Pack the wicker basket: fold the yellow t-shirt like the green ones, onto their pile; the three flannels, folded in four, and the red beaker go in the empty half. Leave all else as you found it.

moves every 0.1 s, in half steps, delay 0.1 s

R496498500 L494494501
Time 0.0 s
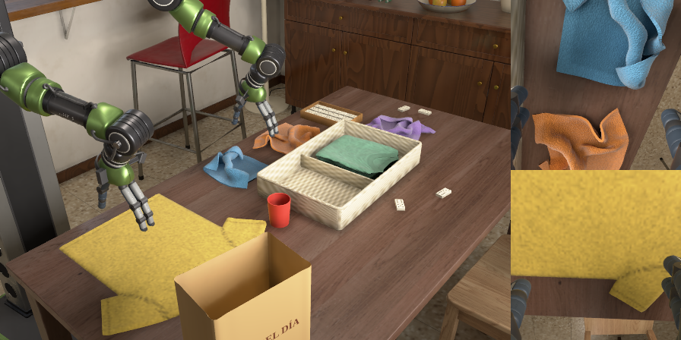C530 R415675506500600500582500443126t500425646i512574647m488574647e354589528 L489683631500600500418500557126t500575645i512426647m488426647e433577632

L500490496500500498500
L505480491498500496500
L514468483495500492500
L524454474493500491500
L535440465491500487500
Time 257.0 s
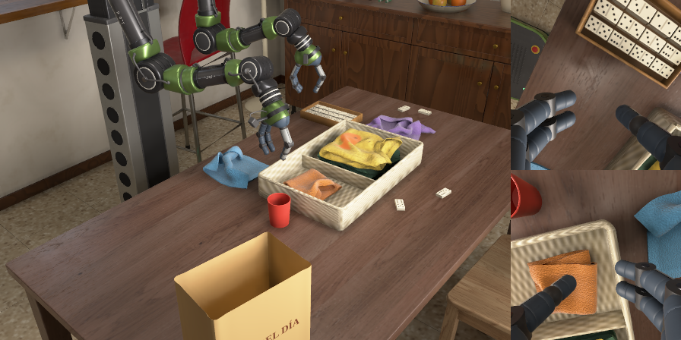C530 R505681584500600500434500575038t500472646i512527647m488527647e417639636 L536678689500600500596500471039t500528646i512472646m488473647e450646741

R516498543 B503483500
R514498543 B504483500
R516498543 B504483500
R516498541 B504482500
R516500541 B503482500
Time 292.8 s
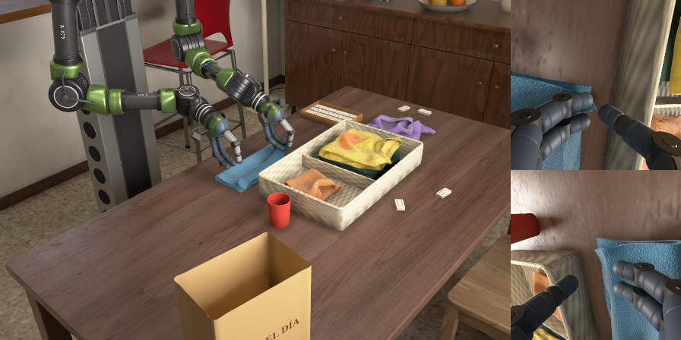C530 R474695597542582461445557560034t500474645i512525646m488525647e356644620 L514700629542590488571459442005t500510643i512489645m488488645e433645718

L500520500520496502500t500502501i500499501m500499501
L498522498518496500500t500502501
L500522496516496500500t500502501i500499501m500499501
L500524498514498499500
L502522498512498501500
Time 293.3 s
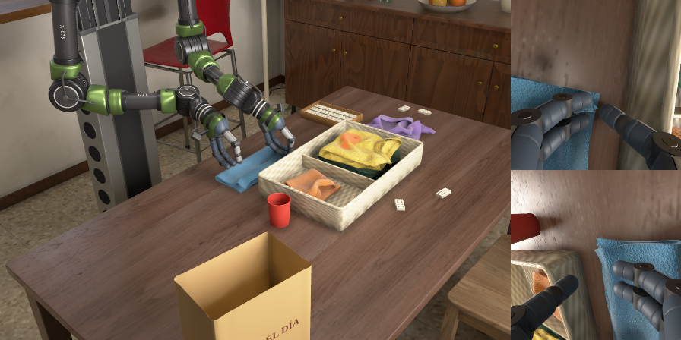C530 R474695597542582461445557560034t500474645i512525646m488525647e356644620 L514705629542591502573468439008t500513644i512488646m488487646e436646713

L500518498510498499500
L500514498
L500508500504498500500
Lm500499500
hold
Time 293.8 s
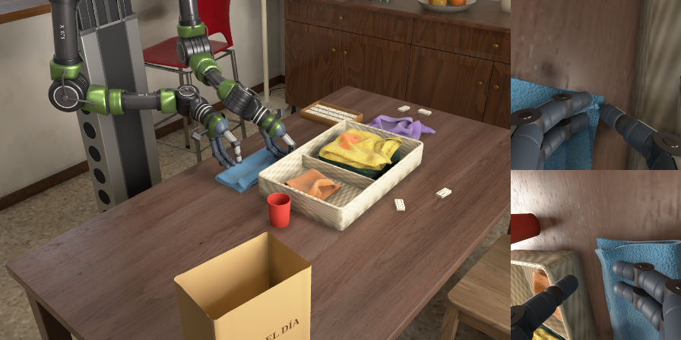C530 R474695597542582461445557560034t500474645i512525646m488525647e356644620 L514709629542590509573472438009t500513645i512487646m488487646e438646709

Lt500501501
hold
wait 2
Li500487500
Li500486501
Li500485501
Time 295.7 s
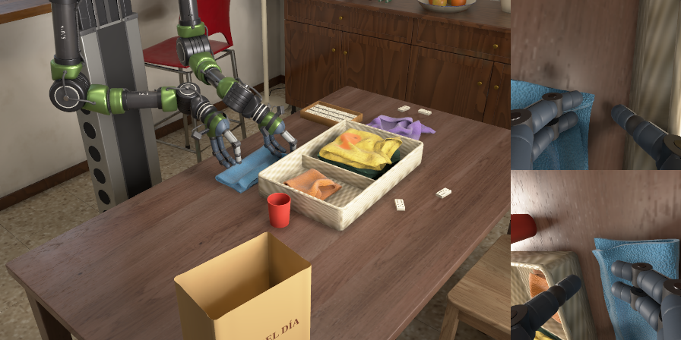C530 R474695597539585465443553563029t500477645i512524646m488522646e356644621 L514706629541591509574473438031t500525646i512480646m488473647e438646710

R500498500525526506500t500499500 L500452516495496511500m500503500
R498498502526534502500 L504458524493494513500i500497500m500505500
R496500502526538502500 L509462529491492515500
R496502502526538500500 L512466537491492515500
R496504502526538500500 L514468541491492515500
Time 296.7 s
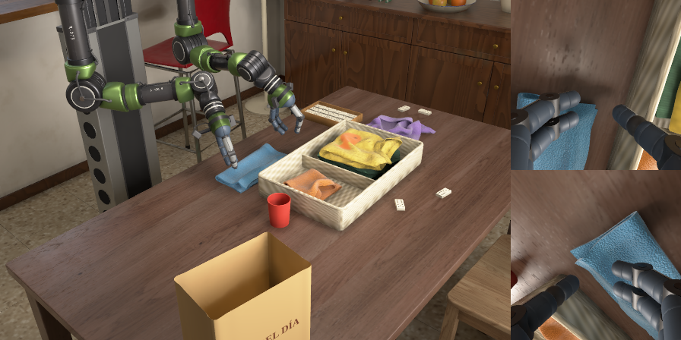C530 R473696598526595484479522595032t500475645i512524646m488524647e368646622 L518691641523597502583482448032t500525646i512476646m488476647e435646715

R496506500526538502500 L518476541493492515500
R496506502522538504500 L515476537493490515500
R498508502519540506500 L513476533495490513500
R498508502515542509500 L511476529497490510500
R498508502513542509500 L511476527499488508500
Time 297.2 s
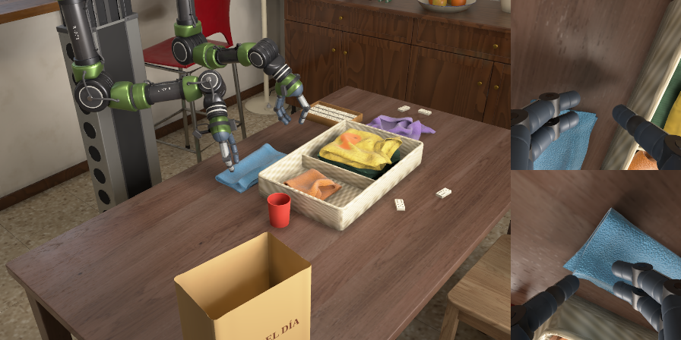C530 R472698598521598494506505600032t500475645i512524646m488524647e374646622 L522687649513599499588488454032t500525646i512476646m488476647e435646714

R498510502511544511500 L511476527501488508500
R500510502511544511500 L509476527501488508500
R500512502511544511500 L509478527501488508500
R500512502511542511500 L508478525501486508500
R500514502511542511500 L510478523501486508500
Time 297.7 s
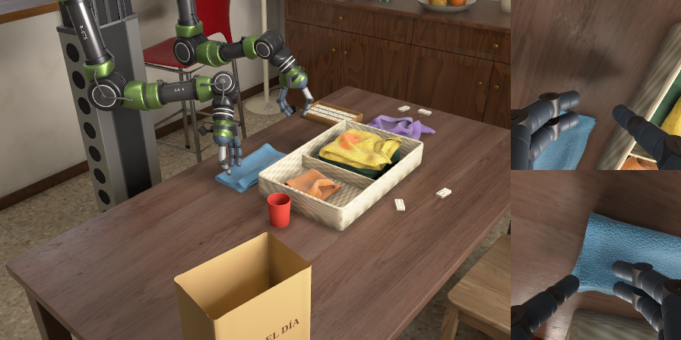C530 R472700599513599497537498593032t500475645i512524646m488524647e384645622 L524682654507600499592493461032t500525646i512476646m488476647e436646713

R500514502511542511500 L510478521501488508500
R500514500511540511500 L508480519501490508500
R500512500509536509500 L506484518501490506500
R498510502509528507500 L505486514500492504500
R500506502507522505500 L503490512500494504500
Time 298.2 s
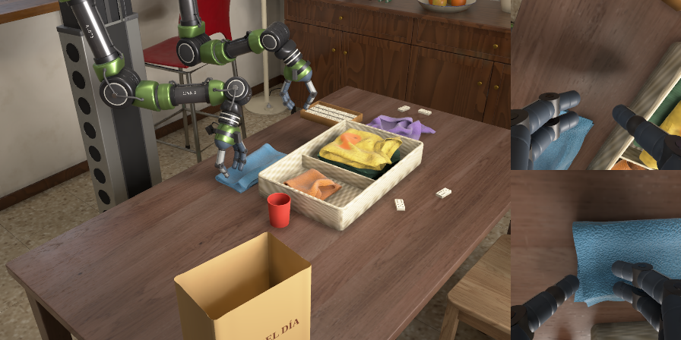C530 R472703599505600502561495579032t500475645i512524646m488524647e393643620 L526679658502600500595499469032t500525646i512476646m488476647e439646711

hold
hold
R498500500
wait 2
R498502500
R498504500
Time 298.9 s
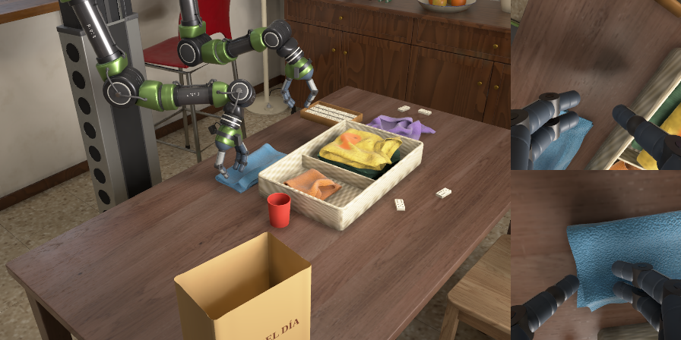C530 R472704599504600504567495574032t500475645i512524646m488524647e396643620 L526678660500600500596500471032t500525646i512476646m488476647e440646710

R500508502
R500512502
R500516502
R498518502
R498520502
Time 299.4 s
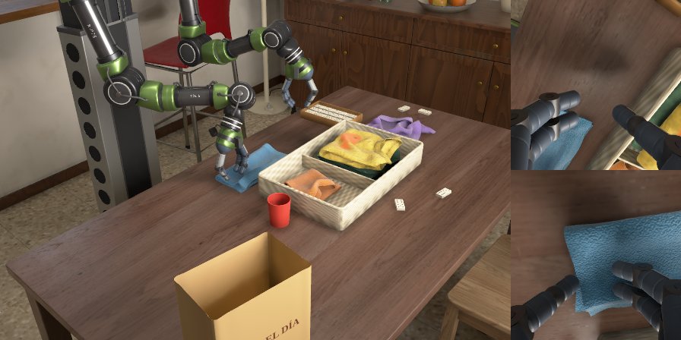C530 R473707599504600504567495574032t500475645i512524646m488524647e397643620 L527678660500600500596500471032t500525646i512476646m488476647e440646710

R498520500
R498520500
R498518500
R498514500
R498510500
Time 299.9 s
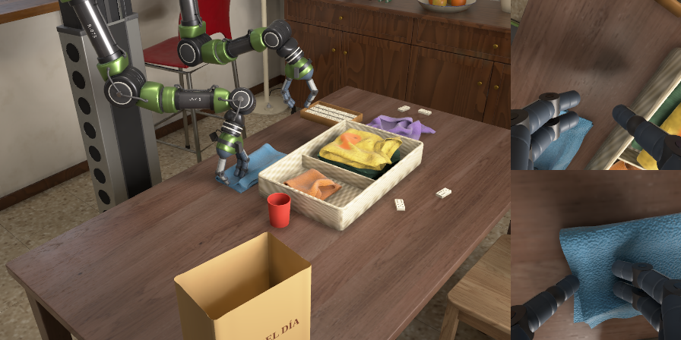C530 R473711600504600504567495574032t500475645i512524646m488524647e397643620 L526678660500600500596500471032t500525646i512476646m488476647e440646710

hold
R498506500t500499501
hold
Ri500501501
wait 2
Rt500505500i500496500m500496500
hold
Rt500505500i500496500m500496500
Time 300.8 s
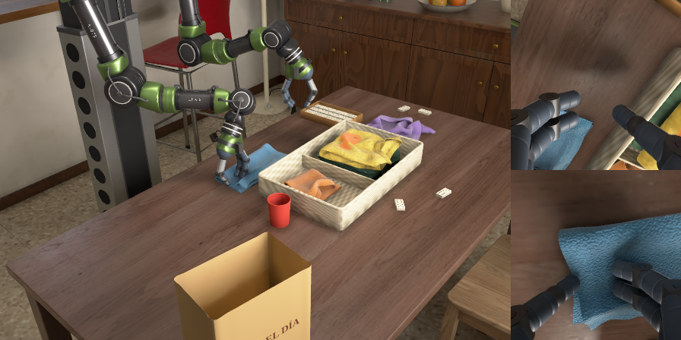C530 R473711600504600504567495574030t500476645i512523646m488523646e397642620 L526678660500600500596500471032t500525646i512476646m488476647e440646710

Rt500504500i500496500m500495500
Rt500504500i500496500
Rt500504500i500496500m500495500
Rt500505500i500496500m500495500
Rt500505500i500495500m500495500
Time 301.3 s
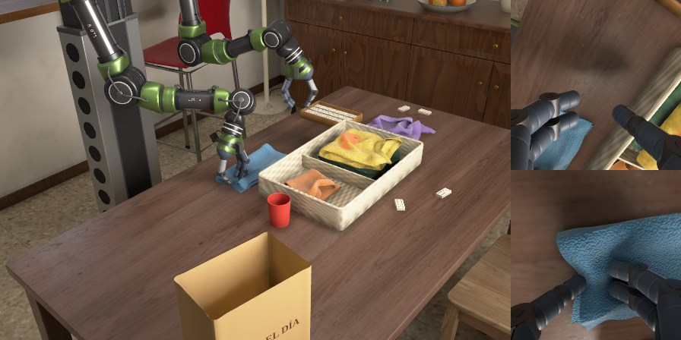C530 R473711600504600504567494574020t500482645i512520646m488519647e397642620 L526678660500600500596500471032t500525646i512476646m488476647e440646710

Rt500505500m500494500
Rt500503500i500499500m500494500
Rt500500499m500496500
Rt500513495i500490497m500489496
Rt500524488i500481493m500480491
Rt500530483i500474489m500475488
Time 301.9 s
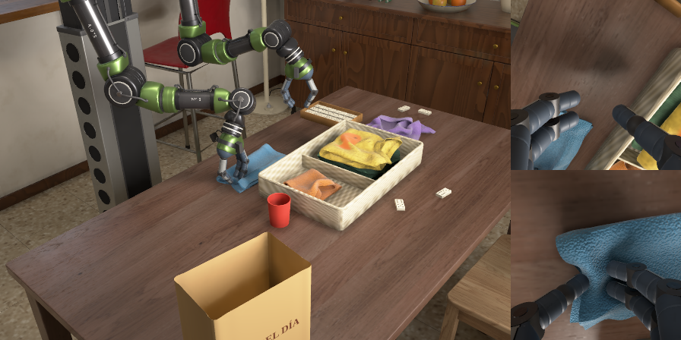C530 R473711600504600504567494574014t500487645i512518647m488516647e397642620 L526678660500600500596500471032t500525646i512476646m488476647e440646710

Rt500522486
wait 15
R496502500
R496500500
R496496500
R496492500
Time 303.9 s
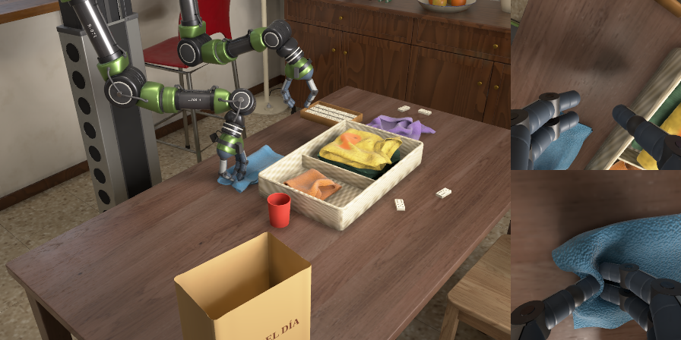C530 R473711600504600504567494574000t500496641i512511644m488510644e397642620 L526678660500600500596500471032t500525646i512476646m488476647e440646710

R498486500
R498484500
R498482502
R498484502t500520488
R498486502
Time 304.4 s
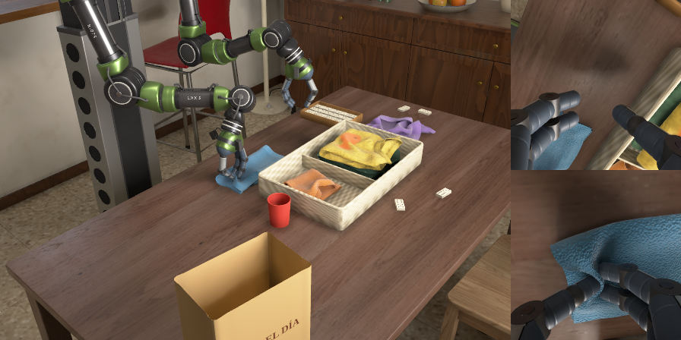C530 R473708600504600504567495574000t500496641i512510644m488509644e397643620 L527678660500600500596500471032t500525646i512476646m488476647e440646710

R498490500
hold
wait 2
Rt500519488i500483492
Rt500509495i500491496m500491496
Rt500489502i500508501m500508501
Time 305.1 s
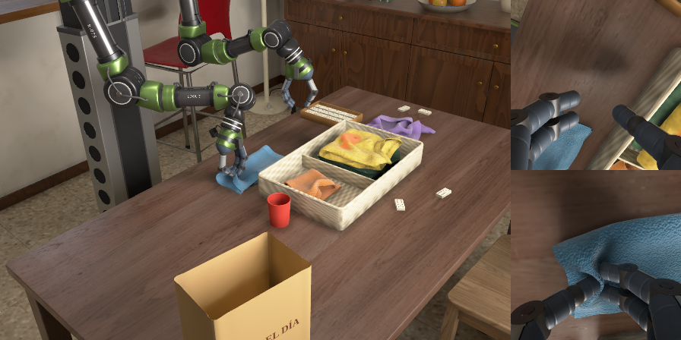C530 R473707600504600504567495574000t500496641i512510644m488509644e397643620 L526678660500600500596500471032t500525646i512476646m488476647e440646710

R498498498t500474504i500519502m500520502
Rt500471504i500521502m500522502
Rt500481502i500515501m500515501
Rt500493501i500506501
Rm500502500
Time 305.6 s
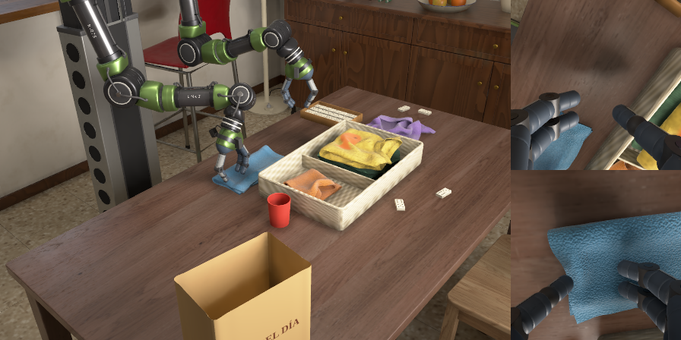C530 R473707599504600504567495574045t500468645i512530646m488530646e397643620 L527678660500600500596500471032t500525646i512476646m488476647e440646710

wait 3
R496500500
R496500498
hold
hold
R498498498
R496498498
hold
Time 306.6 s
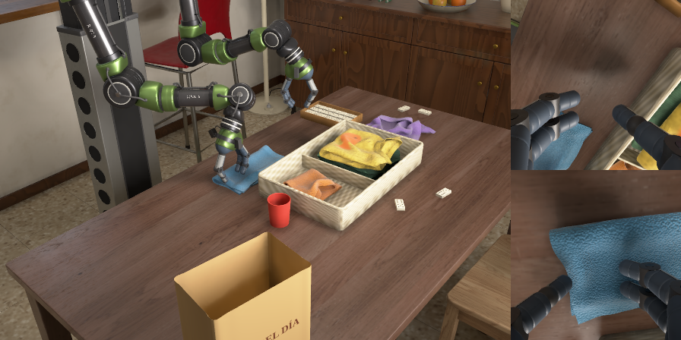C530 R472707599504600504567495574046t500468646i512531647m488531646e397643620 L526678660500600500596500471032t500525646i512476646m488476647e440646710

hold
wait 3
R498502498
R498504498
R495508494502500498500
R495510494504500496500
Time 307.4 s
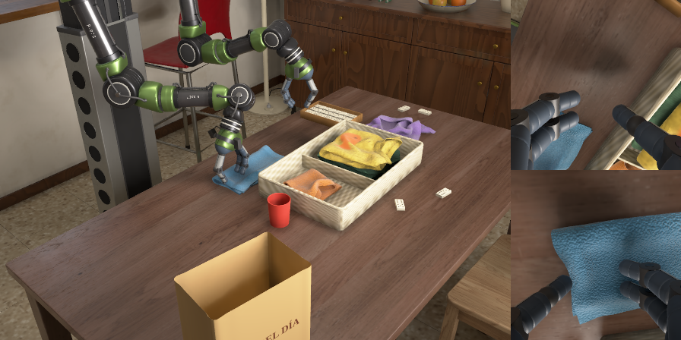C530 R472707599504600504567495574046t500468646i512531647m488531646e396643619 L527678660500600500596500471032t500525646i512476646m488476647e440646710

R493514495506500495500
R496516496506500495500
R496518498
R498516498
R498514500
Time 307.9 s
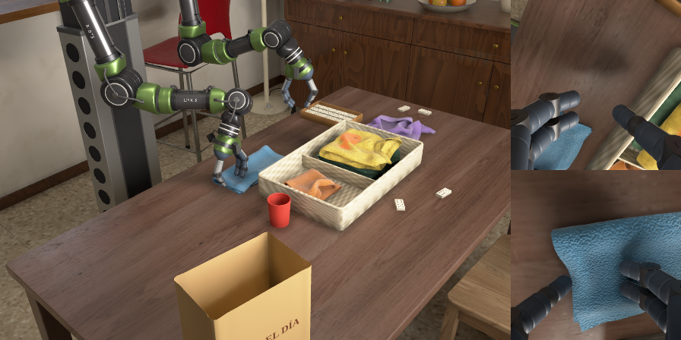C530 R471710598506600507567491574046t500468646i512531647m488531646e395643619 L526678660500600500596500471032t500525646i512476646m488476647e440646710

R498510500
Ri500500499
hold
hold
Rt500505500i500495500m500495500
R498508500502500498500i500496500
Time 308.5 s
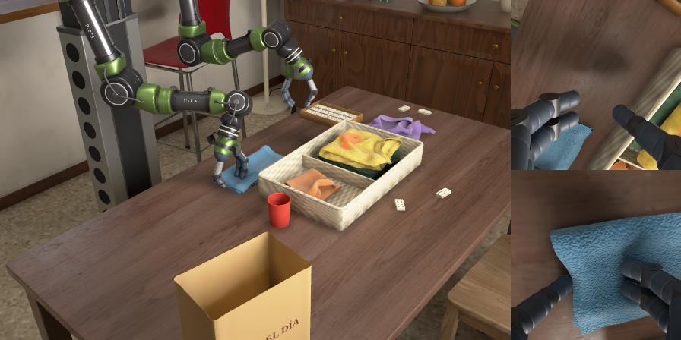C530 R471711598506600507567491574046t500468645i512531646m488531646e395643619 L526678660500600500596500471032t500525646i512476646m488476647e440646710

R498508500504500496500i500496500
Rt500504500i500496500m500495500
R498508502506500495500t500504500i500496500
Rt500504500i500496500m500495500
R498508502t500504500i500496500m500495500
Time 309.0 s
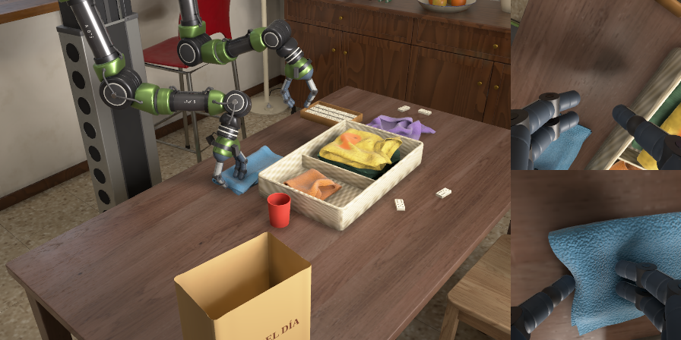C530 R471711598508599508567489574038t500471645i512527646m488526646e394643619 L526678660500600500596500471032t500525646i512476646m488476647e440646710

R498508502504500498500t500504500i500496500m500495500
R498508502506500495500i500496500m500495500
Rt500499500i500496500m500495500
R496508502506500495500i500496501m500495500
Ri500496501m500495500
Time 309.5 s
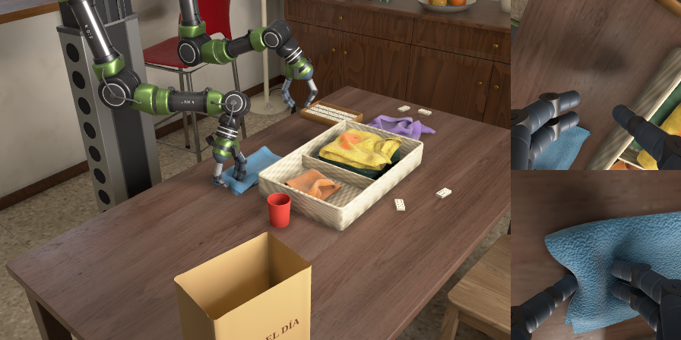C530 R472711598510599510567486573032t500473645i512522646m488521647e394643619 L526678660500600500596500471032t500525646i512476646m488476647e440646710

R496508500504500498500i500495500m500494500
R496510500504500498500t500498501i500494500m500494500
R496510500504500498500i500494499m500494499
Ri500494499m500493499
Ri500494500
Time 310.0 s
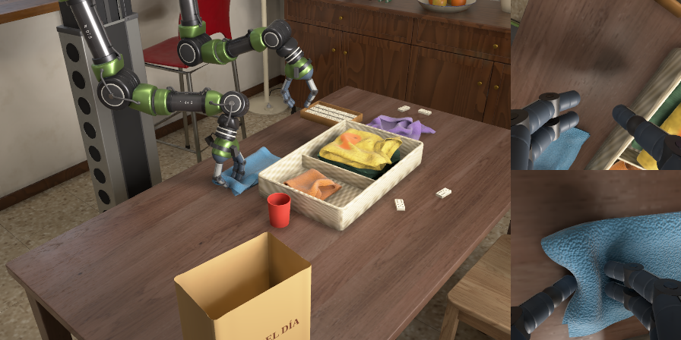C530 R472711598511599512566484573026t500473644i512516647m488515647e393644619 L526678660500600500596500471032t500525646i512476646m488476647e440646710

Ri500495500m500495500
Ri500495500m500495500
Ri500494500m500495500
R496510502i500494500m500494500
Ri500494500m500494500
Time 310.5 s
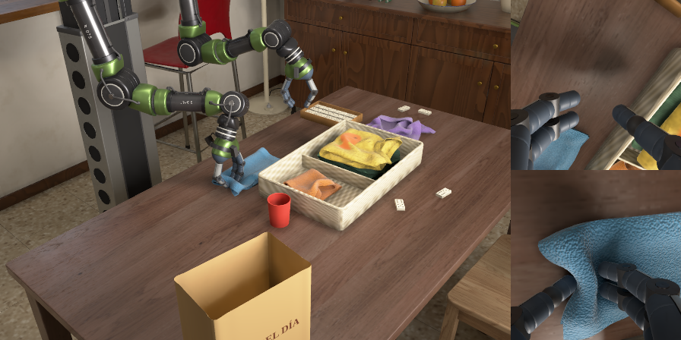C530 R472711598511599512566484573021t500472645i512510647m488510647e393644619 L526678660500600500596500471032t500525646i512476646m488476647e440646710

Ri500493499m500494499
Ri500493499m500493499
Ri500493499m500493499
Rt500506499i500494497m500494497
Rt500518495i500485493m500486493
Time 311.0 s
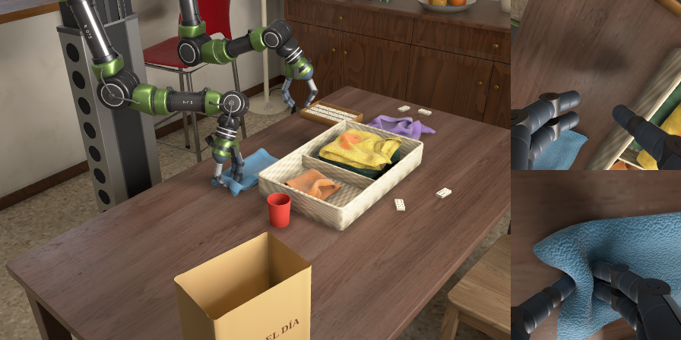C530 R472711598512599512566483573016t500471645i512505647m488504647e393644619 L526678660500600500596500471032t500525646i512476646m488476647e440646710

Rt500529488i500478487m500479487
Rt500528488i500478487m500479488
Ri500478487
Ri500479488
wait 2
R494508497
R491506495
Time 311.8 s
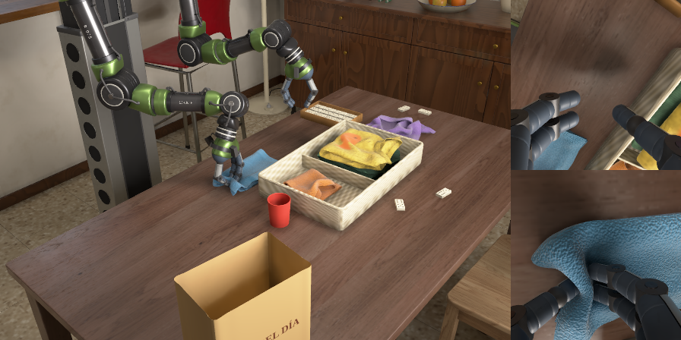C530 R472711598512598513566483573005t500479643i512501645m488500645e392644619 L526678660500600500596500471032t500525646i512476646m488476647e440646710

R489506493
R487504491
R487504491
R487504491
R487506491
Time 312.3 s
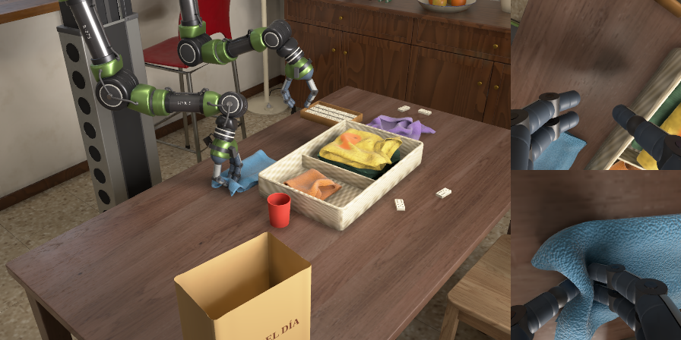C530 R471711597512598513566483573004t500479643i512500645m488500645e391644619 L527678660500600500596500471032t500525646i512476646m488476647e440646710

R487506491
R487506491
R489506493
R489506495
hold
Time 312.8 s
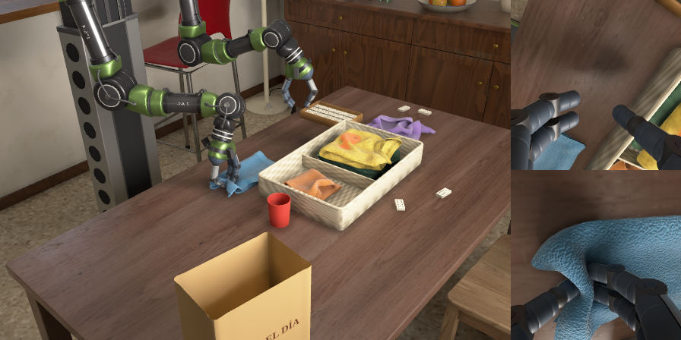C530 R469711595512598513566483573004t500479643i512500645m488500645e390644618 L526678660500600500596500471032t500525646i512476646m488476647e440646710

hold
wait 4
R498496502498498500500
R499484506496496502500
R503468512492494503500
R506450518490492503500t500524489m500479488
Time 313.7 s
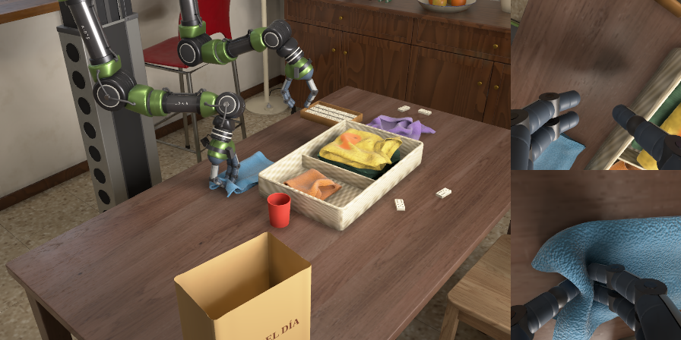C530 R469710595512599512566483574003t500480643i512500645m488500645e390644619 L527678660500600500596500471032t500525646i512476646m488476647e440646710

R510434521490488499500i500480488
R510422525492484497500
R510416525495480488500
R510414525499474484500
R508414525502472480500
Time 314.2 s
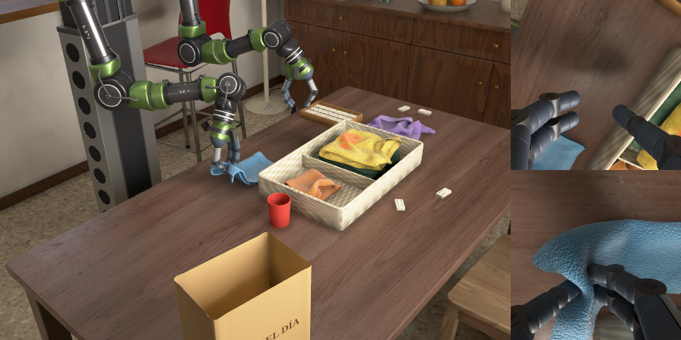C530 R471697599512599507559488580002t500480643i512499645m488499645e389644620 L526678660500600500596500471032t500525646i512476646m488476647e440646710

R508416523502470478500
R508418521500470480500
R508422519495468484500
R509424515489466489500
R509426513485464493500
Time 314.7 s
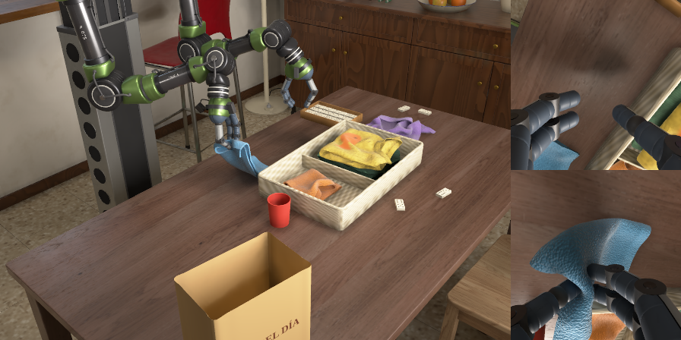C530 R474680604523597510539481590002t500480643i512499645m488499645e384645621 L526678660500600500596500471032t500525646i512476646m488476647e440646710

R509428509481464494500
R509432509482464496500
R511434509479464494500
R511436507482464496500
R511438507482462496500
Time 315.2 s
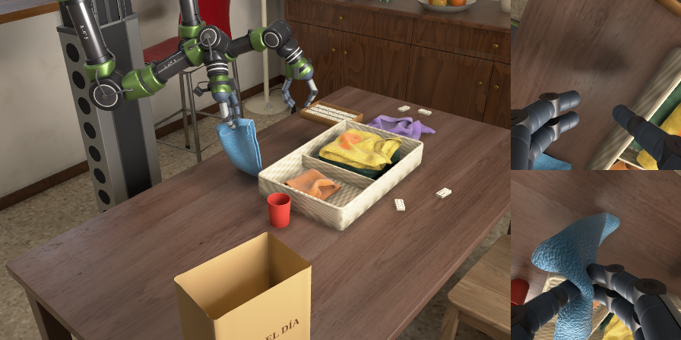C530 R476666606526597505514491599002t500480643i512499645m488499645e385645622 L527678660500600500596500471032t500525646i512476646m488476647e440646710

R515440507482462498500
R519440506482462502500
R527440506484462503500i500480488
R534438503487462507500
R540438500487462507500
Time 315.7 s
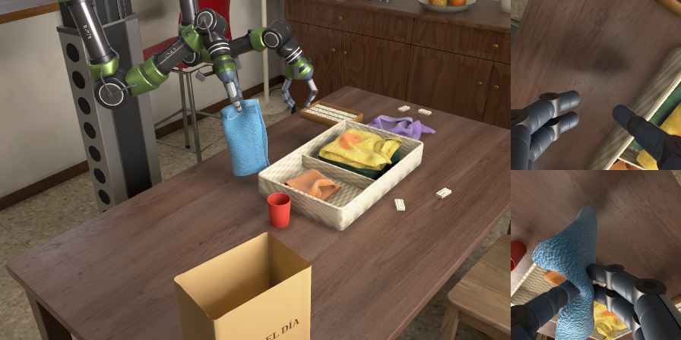C530 R480654607525597499488504599002t500480643i512499645m488498645e389644623 L526678660500600500596500471032t500525646i512476646m488476647e440646710

R546440498487462509500t500525489
R550444495485462509500
R553450491485462509500
R557456487485462509500
R557466483487462507500
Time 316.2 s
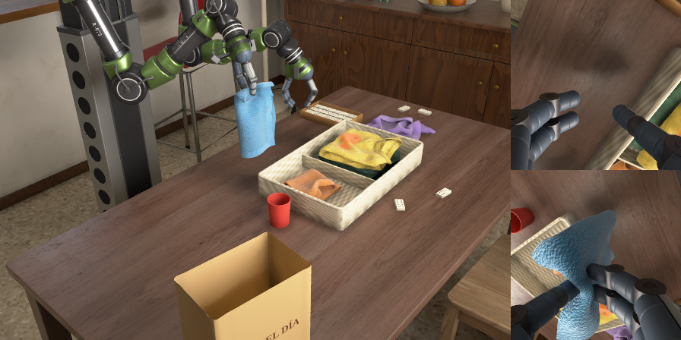C530 R489642606519598496461511592002t500480643i512499645m488498645e403641623 L527678660500600500596500471032t500525646i512476646m488476647e440646710

R558476480489464507500i500479488
R560484474491470507500
R565490470493476507500
R571494463495478507500
R576496459496480504500m500480488
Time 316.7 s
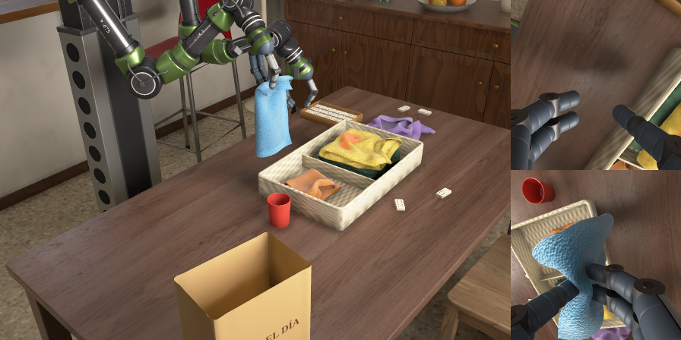C530 R502637601514599492441515579002t500480643i512499645m488498645e414636621 L527678660500600500596500471032t500525646i512476646m488476647e440646710

R578496455496480504500
R578496451494480505500
R576498451494484503500
R572500451496486502500
R568506451496492498500
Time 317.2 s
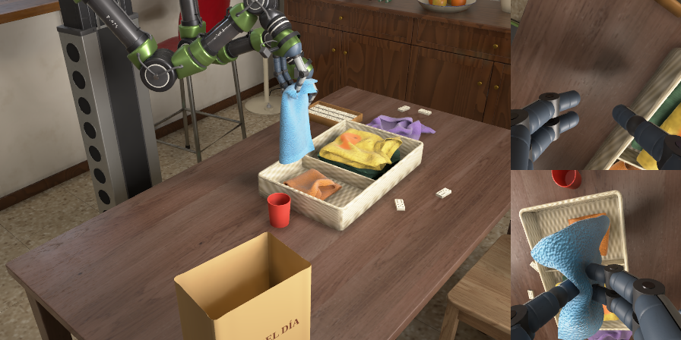C530 R518637592511599491429514569002t500480643i512499645m488498645e426629617 L527678660500600500596500471032t500525646i512476646m488476647e440646710

R566512450
R563520448498496496500
R559526446498498496500
R554530451498498496500
R546530454498498496500
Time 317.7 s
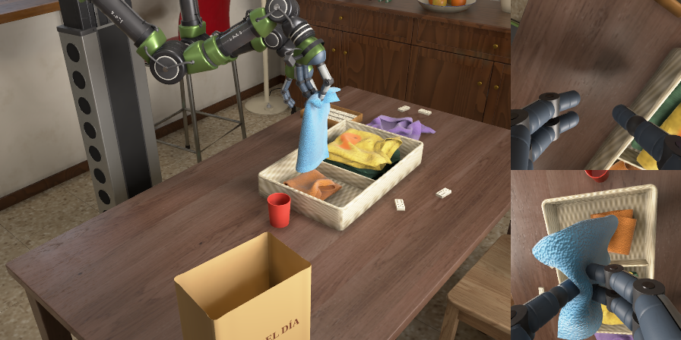C530 R532640581511599490427515566002t500480643i512499645m488498645e434622612 L527678660500600500596500471032t500525646i512476646m488476647e440646710

R537526462
R525518472
R512510483
hold
hold
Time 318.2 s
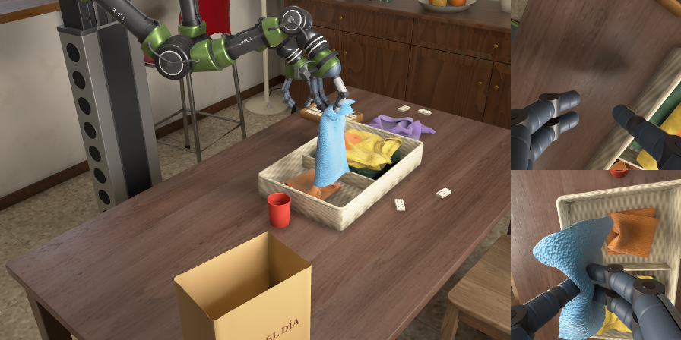C530 R540645574513599489426517566002t500480643i512499645m488498645e439618608 L527678660500600500596500471032t500525646i512476646m488476647e440646710

hold
hold
hold
R498498500
hold
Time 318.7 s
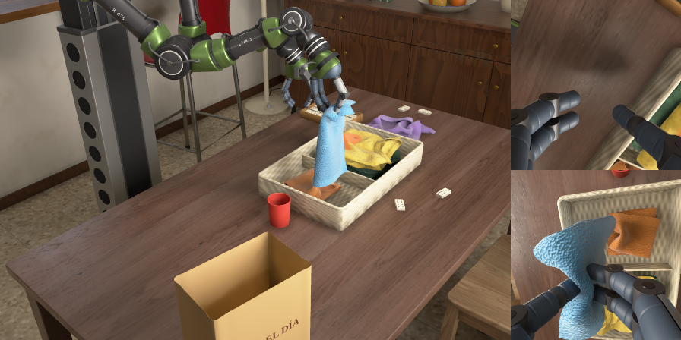C530 R540645573513599489426517566002t500480643i512499645m488498645e438618608 L527678660500600500596500471032t500525646i512476646m488476647e440646710

hold
R498502500498498500500
R498508500498496500500
R496518500498494500500
R494526501500492500500
